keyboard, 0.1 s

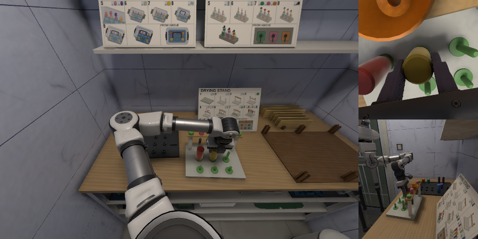R 185 533 382, 1 97 25, 100 0 -3, 36. Base. Camera 635, 0 65 76, 100 0 0

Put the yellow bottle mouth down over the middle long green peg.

> z16
